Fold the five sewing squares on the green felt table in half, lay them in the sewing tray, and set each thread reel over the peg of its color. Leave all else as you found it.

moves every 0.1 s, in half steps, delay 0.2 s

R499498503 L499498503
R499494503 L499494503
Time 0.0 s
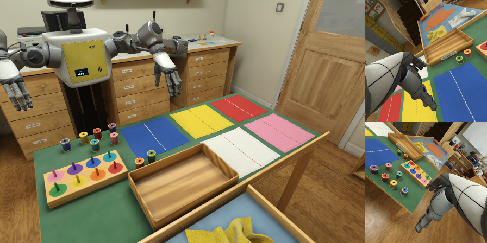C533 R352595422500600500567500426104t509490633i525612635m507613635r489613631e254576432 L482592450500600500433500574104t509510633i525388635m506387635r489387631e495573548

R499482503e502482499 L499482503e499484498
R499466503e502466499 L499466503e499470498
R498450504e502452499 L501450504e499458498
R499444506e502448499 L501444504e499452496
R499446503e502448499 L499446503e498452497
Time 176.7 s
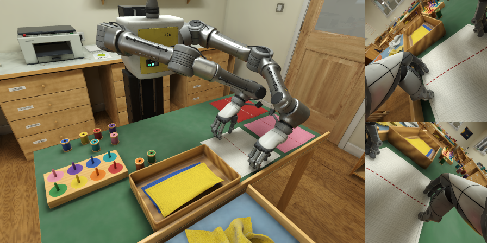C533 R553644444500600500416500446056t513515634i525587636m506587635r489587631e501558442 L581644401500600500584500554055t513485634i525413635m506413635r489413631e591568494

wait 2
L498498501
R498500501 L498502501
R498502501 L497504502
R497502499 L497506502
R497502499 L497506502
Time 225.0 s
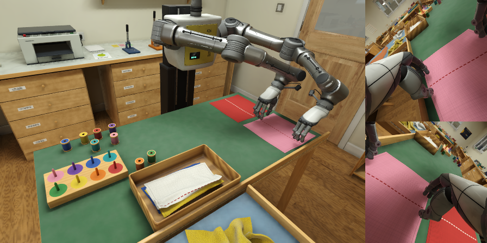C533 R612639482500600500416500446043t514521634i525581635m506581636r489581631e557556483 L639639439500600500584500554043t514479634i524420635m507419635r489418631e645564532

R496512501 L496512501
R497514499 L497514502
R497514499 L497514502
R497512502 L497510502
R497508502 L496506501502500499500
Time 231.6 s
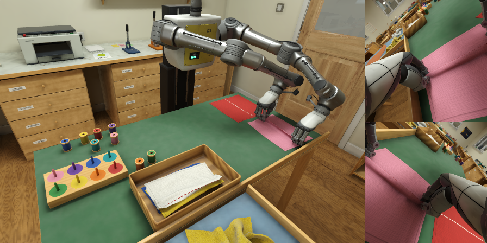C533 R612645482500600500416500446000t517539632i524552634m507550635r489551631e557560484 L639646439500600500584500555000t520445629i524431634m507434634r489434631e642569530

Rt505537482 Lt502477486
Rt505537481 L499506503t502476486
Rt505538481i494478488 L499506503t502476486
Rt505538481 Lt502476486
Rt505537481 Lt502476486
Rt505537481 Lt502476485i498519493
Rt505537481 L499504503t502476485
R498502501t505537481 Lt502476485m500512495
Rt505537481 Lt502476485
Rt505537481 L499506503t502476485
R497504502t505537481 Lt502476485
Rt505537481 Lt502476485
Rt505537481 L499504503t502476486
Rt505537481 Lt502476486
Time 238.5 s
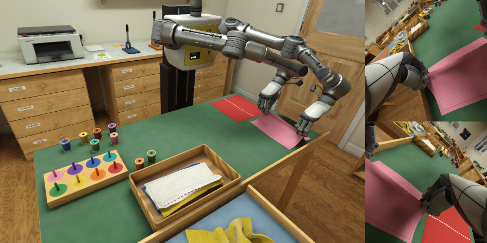C533 R612632482499600500416500446000t517539633i525551635m507551635r489551631e556551481 L640633439501600500584500554000t520445629i524430634m506435635r489436631e646562533

R497466502t505537481 L496466501t502476485
R496466501t505537481 L498466501t502476485
R496468501t505537481 L498466501t502476485
R496468501t505537481 L497466502t502476485
R497468502t505537481e503476508 L497466502t502476485
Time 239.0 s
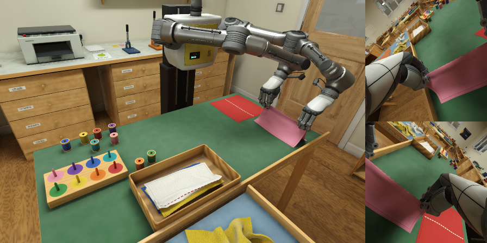C533 R611624482500600501416500446000t517539633i525551635m507551635r489551631e555545480 L640625439501600500584500554000t520445629i524430634m506435635r489436631e647555534

R497468502t505537481e501470509 L497466502501498502500t502476485e493478490
R496466501t505537481 L498468501t502476485
R494466499t505537481 L497466499t502476485
R496468501t505537481 L496468501t502476485
R497468502t505537481 L496466501t502476485e492478491
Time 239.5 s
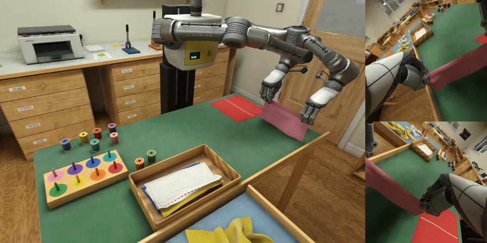C533 R611616482500600501416500446000t517539633i525551635m507551635r489551631e555538480 L640616439500600500584500554000t520445629i524430634m506435635r489436631e648550535

R497468502t505537481e497476507 L497466502t502476485
R496468501499500498500t505537481e503470512 L498464501t502476485
R496468501t505537481 L498466501t502476485e491482489
R497470502t505537481 L497470502t502476485e491480489
R497474499t505537481 L496474501t502476485e489480488
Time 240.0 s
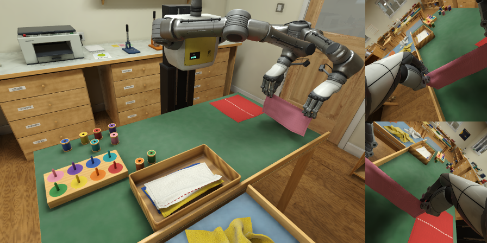C533 R611608482500600500416500446000t517539633i525551635m507551635r489551631e554531481 L640608439500600500584500554000t520445629i524430634m506435635r489436631e648544535

R496480501t505537481 L496482501t502476485e489488488
R496486501t505537481 L498486501t502476485e489490488
Rt505537481 L497492502t502476485e492498488
Rt505537481 Lt502476485
Rt505537481 Lt502476485
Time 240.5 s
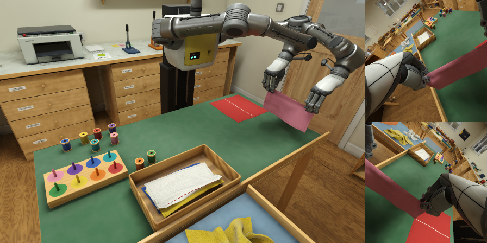C533 R611602482500600500416501446000t517539633i525551635m507551635r489551631e553527481 L640603439500600500584500555000t520445629i524430634m506435635r489436631e646538534

Rt505537481 Lt502476485
Rt505537481 Lt502476485
Rt505537481 Lt502476485
Rt505537481 Lt502476485
Rt505537481 Lt502476485
Rt505537481 Lt502476485
Rt505537481 Lt502476485
Rt505537481 Lt502476485
Rt505537481 Lt502476485
Rt505537481 Lt502476485
Rt505537481 Lt502476485
Rt505537481 Lt502476485
Rt505537481 Lt502476485
Rt505537481 Lt502476485
Rt505537481 Lt502476485
Rt505537481 Lt502476485
Rt505537481 Lt502476485
Rt505537481 Lt502476485
Rt505537481 Lt502476485
Rt505537481 Lt502476485
Rt505537481 Lt502476485
Rt505537481 Lt502476485
Rt505537481 Lt502476485
Rt505537481 Lt502476485
Rt505537481 Lt502476485
Rt505537481 Lt502476485
Rt505537481 Lt502476485
Rt505537481 Lt502476485
Rt505537481 Lt502476485
Rt505537481 Lt502476485
Rt505537481 Lt502476485
Rt505537481 Lt502476485
Rt505537481 Lt502476485
Rt505537481 Lt502476485
Rt505537481 Lt502476485
Rt505537481 Lt502476485
Rt505537481 Lt502476485
Rt505537481 Lt502476485
Rt505537481 Lt502476485
Rt505537481 Lt502476485
Rt505537481 Lt502476485
Rt505537481 Lt502476485
Rt505537481 Lt502476485
Rt505537481 Lt502476485
Rt505537481 Lt502476485
Rt505537481 Lt502476485
Rt505537481 Lt502476485
Rt505537481 Lt502476485
Rt505537481 Lt502476485
Rt505537481 Lt502476485
Rt505537481 Lt502476485
Rt505537481 Lt502476485
Rt505537481 Lt502476485
Rt505537481 Lt502476485
Rt505537481 Lt502476485
Rt505537481 Lt502476485
Rt505537481 Lt502476485
Rt505537481 Lt502476485
Rt505537481 Lt502476485
Rt505537481 Lt502476485
Rt505537481 Lt502476485
Rt505537481 Lt502476485
Rt505537481 Lt502476485
Rt505537481 Lt502476485
Rt505537481 Lt502476485
Rt505537481 Lt502476485
Rt505537481 Lt502476485
Rt505537481 Lt502476485
Rt505537481 Lt502476485
Rt505537481 Lt502476485
Rt505537481 Lt502476485
Rt505537481 Lt502476485
Rt505537481 Lt502476485
Rt505537481 Lt502476485
Rt505537481 Lt502476485
Rt505537481 Lt502476485
Rt505537481 Lt502476485
Rt505537481 Lt502476485
Rt505537481 Lt502476485
Rt505537481 Lt502476485
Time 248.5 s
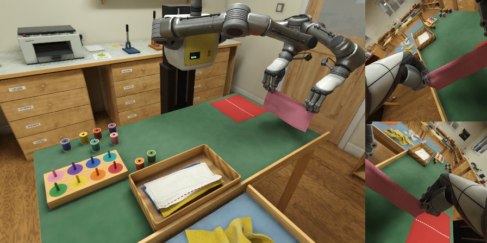C533 R611602482500600500416501446000t517539633i525551635m507551635r489551631e553527481 L640603439500600500584500554000t520445629i524430634m506435635r489436631e646537534

Rt505537481 Lt502476485
Rt505537481 Lt502476485
Rt505537481 Lt502476485
Rt505537481 Lt502476485
Rt505537481 Lt502476485
Rt505537481 Lt502476485
Rt505537481 Lt502476485
Rt505537481 Lt502476485
Rt505537481 Lt502476485
Rt505537481 Lt502476485
Rt505537481 Lt502476485
Rt505537481 Lt502476485
Rt505537481 Lt502476485
Rt505537481 Lt502476485
Rt505537481 Lt502476485
Rt505537481 Lt502476485
Rt505537481 Lt502476485
Rt505537481 Lt502476485
Rt505537481 Lt502476485
Rt505537481 Lt502476485
Rt505537481 Lt502476485
Rt505537481 Lt502476485
Rt505537481 Lt502476485
Rt505537481 Lt502476485
Rt505537481 Lt502476485
Rt505537481 Lt502476485
Rt505537481 Lt502476485
Rt505537481 Lt502476485
Rt505537481 Lt502476485
Rt505537481 Lt502476485
Rt505537481 Lt502476485
Rt505537481 Lt502476485
Rt505537481 Lt502476485
Rt505537481 Lt502476485
Rt505537481 Lt502476485
Rt505537481 Lt502476485
Rt505537481 Lt502476485
Rt505537481 Lt502476485
Rt505537481 Lt502476485
Rt505537481 Lt502476485
Rt505537481 Lt502476485
Rt505537481 Lt502476485
Rt505537481 Lt502476485
Rt505537481 Lt502476485 B500499500
Rt505537481 Lt502476485 B500492500
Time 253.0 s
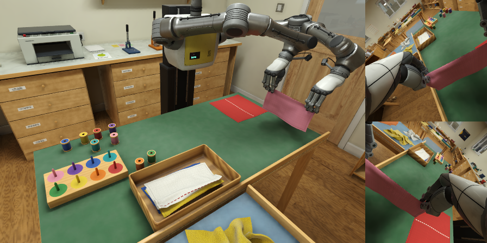C533 R611602482500600500416501446000t517539633i525551635m507551635r489551631e553527481 L640603439500600500584500554000t520445629i524430634m506435635r489436631e646537534

Rt505537481 Lt502476485 B500479500
Rt505537481 Lt502476485 B500466501
Rt505537481 Lt502476485 B500454500
R492496498t505537481 Lt502476485 B500445500
Rt505537481 Lt502476485 B500439500
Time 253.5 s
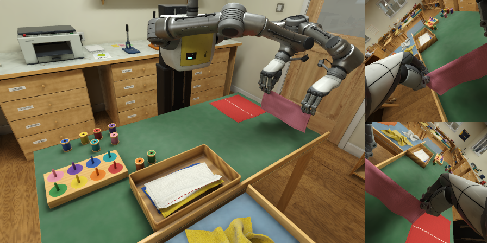C533 R603602477500600500416500446000t517539633i525551635m507551635r489551631e546527476 L632603434499600500584500555000t520445629i524430634m506435635r489436631e640537530

Rt505537481 Lt502476485 B500435500
Rt505537481 Lt502476485 B500435500
Rt505537481 Lt502476485 B500437500
Rt505537481 Lt502476485 B500442500
Rt505537481 Lt502476485 B500450500
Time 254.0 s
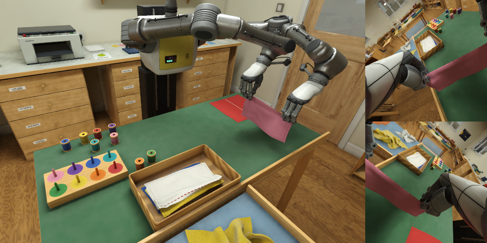C533 R575602459500600500416501446000t517539633i525551635m507551635r489551631e520527460 L604603416500600500584500555000t520445629i524430634m506435635r489436631e613537513

Rt505537481 Lt502476485 B500461500
Rt505537481 Lt502476485 B500473500
Rt505537481 Lt502476485 B500486500
Rt505537481 Lt502476485
Rt505537481 Lt502476485
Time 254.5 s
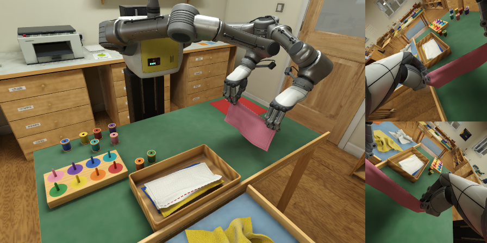C533 R557602447501600501416501446000t517539633i525551635m507551635r489551631e500527447 L586602405500600501584500555000t520445629i524430634m506435635r489436631e593537500

Rt505537481 Lt502476485
Rt505537481 Lt502476485
Rt505537481 Lt502476485
Rt505537481 L494496499t502476485
Rt505537481 Lt502476485
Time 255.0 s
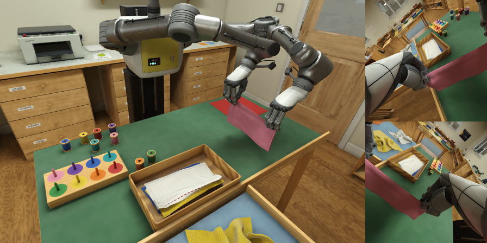C533 R557602447500600500416500446000t517539633i525551635m507551635r489551631e499527446 L586603405500600500584500555000t520445629i524430634m506435635r489436631e592537500

Rt505537481 Lt502476485
Rt505537481 Lt502476485
Rt505537481 Lt502476485
Rt505537481 Lt502476485
Rt505537481 Lt502476485
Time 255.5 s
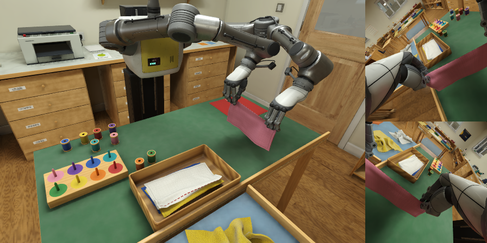C533 R557602447500600500416501446000t517539633i525551635m507551635r489551631e499527446 L586602405500600500584500555000t520445629i524430634m506435635r489436631e592537500

Rt505537481 Lt502476485
Rt505537481 L497498502t502476485
Rt505537481 Lt502476485
Rt505537481 Lt502476485
Rt505537481 Lt502476485
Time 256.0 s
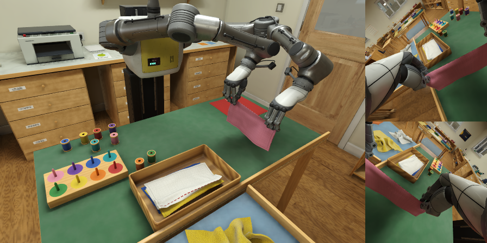C533 R557602447500600500416501446000t517539633i525551635m507551635r489551631e499527446 L586603405500600500584500555000t520445629i524430634m506435635r489436631e592537500

Rt505537481 Lt502476485
Rt505537481 Lt502476485
Rt505537481 Lt502476485
Rt505537481 Lt502476485
Rt505537481 Lt502476485
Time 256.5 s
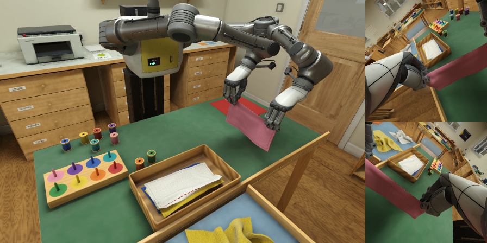C533 R557602447500600500416501446000t517539633i525551635m507551635r489551631e499527446 L586603405500600500584500555000t520445629i524430634m506435635r489436631e592537500

Rt505537481 Lt502476485
Rt505537481 Lt502476485
Rt505537481 Lt502476485
Rt505537481 Lt502476485
Rt505537481 Lt502476485
Rt505537481 Lt502476485
Rt505537481 Lt502476485
Rt505537481 Lt502476485
Rt505537481 Lt502476485
Rt505537481 Lt502476485
Rt505537481 L497496502t502476485
R491498504500496500500t505537481 L496496508500496500500t502476485
R483496507500492500500t505537481 L494496516500492500500t502476485
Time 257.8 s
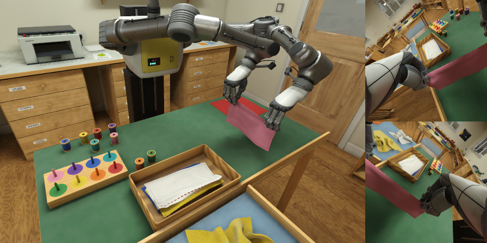C533 R557602447500600500416501446000t517539633i525551635m507551635r489551631e499527446 L586603405500600500584500555000t520445629i524430634m506435635r489436631e592537500

R476494511500488500500t505537481 L492494524499488498500t502476485
R468494514500486500500t505537481 L491492530499486498500t502476485
R462494516498482501500t505537481 L491492537500482500500t502476485
R461492517500480500500t505537481 L489492541500480500500t502476485
R461492517500478500500t505537481 L488492544500480500500t502476485i499520493e518468548
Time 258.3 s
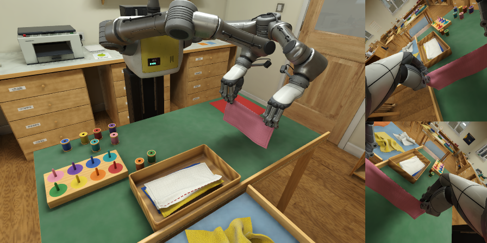C533 R553602449500600500420501439000t517539633i525551635m507551635r489551631e497524444 L585602409500600500579500561000t520445629i524430634m506435635r489436631e597534507

R460492515500478500500t505537481 L488492544500480500500t502476485e513464544
R460492515501480502500t505537481 L488490544500478500500t502476485
R461494514501480502500t505537481 L484492544500478500500t503474484m500512495
R460494512501478502500t505537481 L485494546500480500500t503474484
R460492512501478502500t505537481 L485494546500480500500t503474484
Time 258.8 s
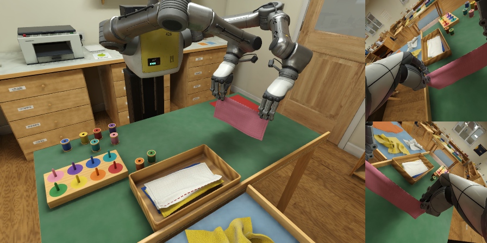C533 R544600453501600500434500425000t517539633i525551635m507551635r489551631e491516439 L583600420501600500566500575000t520446630i525431635m506435635r489436631e601524521

R462492511500480500500t505537481 L484492544500478500500t503474484r500501500
R461492507500480500500t505537481 L481492539500478500500t503474484e489454527
R459494496499480503500t505537481 L477492530500480500500t503474484e482450512
R456494484501480502500t505537481 L473494521500480500500t503474484
R455496472500480500500t505537481 L469496508500482500500t503474484i497520492
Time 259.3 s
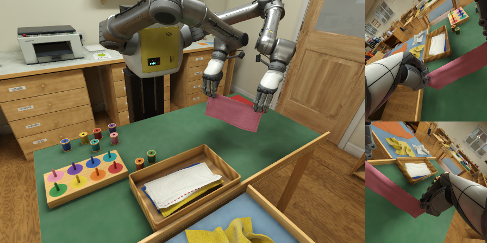C533 R533599456501600500451500413000t517540633i525551635m507551635r489551631e483510435 L579599432500600500549500587000t520445630i525431635m507435635r489437631e600509532

R455496465500482500500t505537481 L469496497500482500500t503474484e469460475
R456496462501484502500t505537481 L467496491502484499500t503474484m499513495e472472473
R457496461501484502500t505537481 L466496489500484500500t503474484e483486478
R460496462498484501500t505537481 L464498490500484500500t503474484e501510487
R460496462498486501500t505537481 L466498492500484500500t503474484e519532497
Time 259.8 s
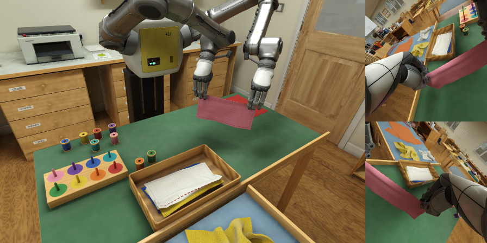C533 R522598448500600501466501406000t517540633i525551635m507551635r489551631e471506426 L571598433501600501534499594000t520445630i525431635m507435635r489437631e592499528

R459496460500486500500t505537481 L467498491498484501500t503474484e525544498
R460496457500484500500t505537481 L468494488498484501500t503474484e519538492
R458496458500484500500t505537481 L464494486498484501500t503474484e510528486
R459496460500484500500t505537481 L462496487498484501500t503474484
R460496457500484500500t505537481 L463498488500484500500t503474484
